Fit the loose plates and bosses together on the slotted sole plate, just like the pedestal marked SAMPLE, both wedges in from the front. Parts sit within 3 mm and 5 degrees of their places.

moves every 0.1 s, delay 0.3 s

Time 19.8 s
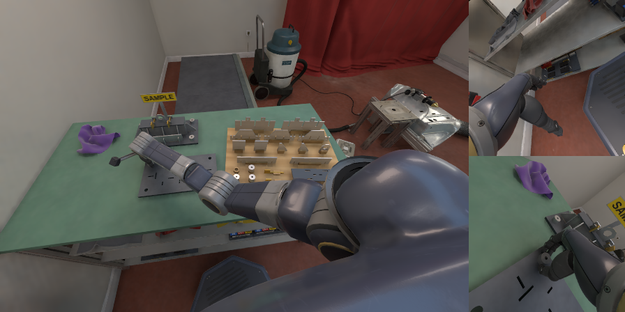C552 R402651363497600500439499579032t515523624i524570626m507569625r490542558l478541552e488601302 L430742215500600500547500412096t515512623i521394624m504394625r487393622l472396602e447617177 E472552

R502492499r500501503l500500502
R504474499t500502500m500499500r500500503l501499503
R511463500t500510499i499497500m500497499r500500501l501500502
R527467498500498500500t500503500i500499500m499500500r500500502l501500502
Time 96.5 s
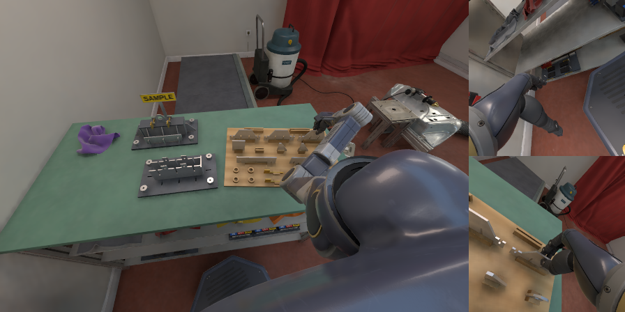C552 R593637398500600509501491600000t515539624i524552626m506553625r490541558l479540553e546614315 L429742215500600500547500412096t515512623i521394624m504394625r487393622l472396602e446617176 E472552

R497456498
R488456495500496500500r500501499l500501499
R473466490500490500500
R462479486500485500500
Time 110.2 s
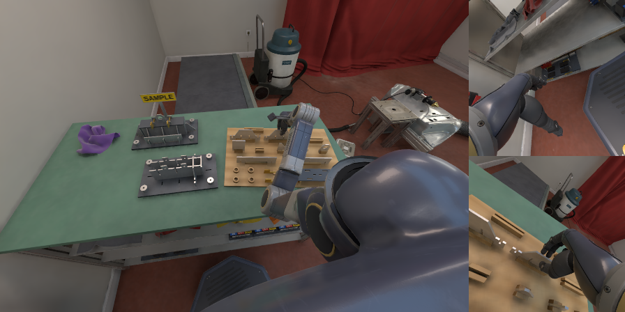C552 R551637398500600508501492600011t515533625i524559626m506559626r490540566l479539560e530622303 L429742215500600500547500412096t515512623i521394624m504394625r487393622l472396602e446617176 E472552

Rt500503500m500499500
Rt501510496i499496498m500496497r500501499l500500499
Rt502519492i498492496m499492495r500500497l501500497
Rt503525488i497489494m499489493
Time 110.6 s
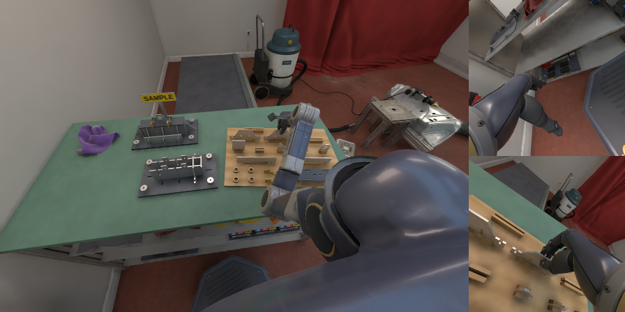C552 R551637398500600508501492600001t515537626i524554626m506553627r490540566l479539560e530622303 L429742215500600500547500412096t515512623i521394624m504394625r487393622l472396602e446617176 E472552

Rr500500497l501501497
Rt503524490i497488495m499488494r500500497l501500497
Rr500500497
Rr500500497l500500498
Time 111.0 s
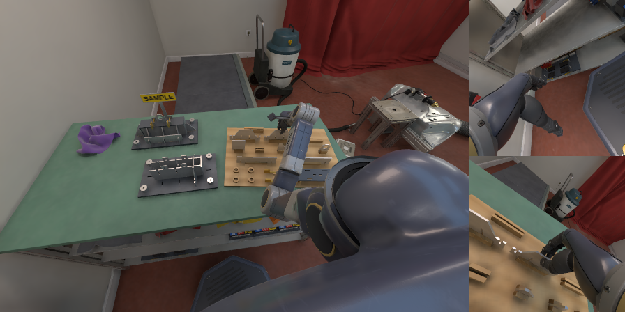C552 R551637398500600508501492600000t515540624i524553625m506553625r490540564l479539557e530622303 L429742215500600500547500412096t515512623i521394624m504394625r487393622l472396602e446617176 E472552

hold
Rr500501497l500501498
R500492499
R500479499e496494510
R499466499r499501498l500501499
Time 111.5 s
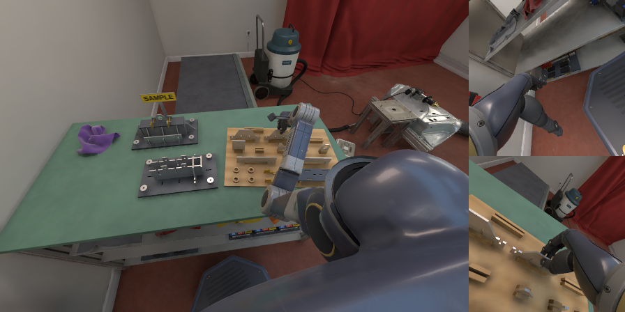C552 R551637398500600508501492600000t515540624i524553625m505553625r491540560l479539554e530622303 L429742215500600500547500412096t515512623i521394624m504394625r487393622l472396602e446617176 E472552

R497456498
R490457494500496500500
R478465489500489500500r500502499l500501499
R469477486500485500500
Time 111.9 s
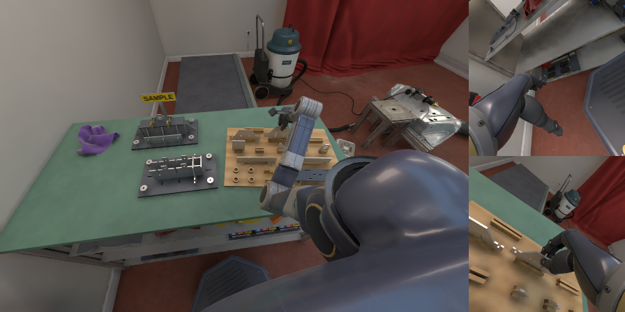C552 R550629398500600509501491600000t515540624i524553625m505553625r490541557l479540552e528620307 L429742215500600500547500412096t515512623i521394624m504394625r487393622l472396602e446617176 E472552

R464488484500483500500
R461495483499482500500
R460496482499483500500
R460496482500483501500
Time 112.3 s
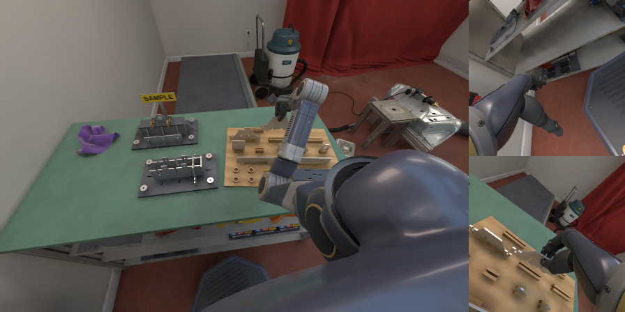C552 R540614394498600509484491598000t515540624i524553625m505553625r490543556l478542551e526617311 L429742215500600500547500412096t515512623i521394624m504394625r487393622l472396602e446617176 E472552

R461496483500483501500
R461496483500483500500
R461496483500482500500
R461496483500483501500
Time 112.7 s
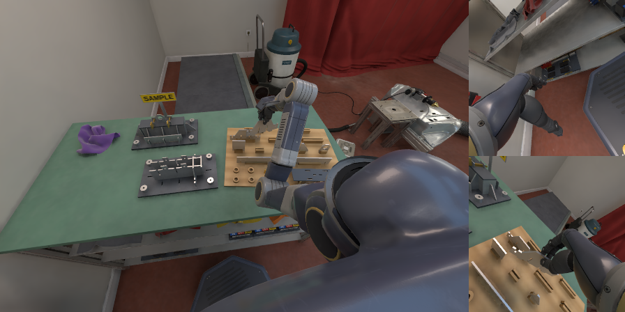C552 R522613386496600508458492590000t515540624i524553625m505553625r490543556l478542551e524618308 L429742215500600500547500412096t515512623i521394624m504394625r487393622l472396602e447617176 E472552

R461496483500483501500
R461496483500482500500
R461496483500483500500
R461496483500483500500
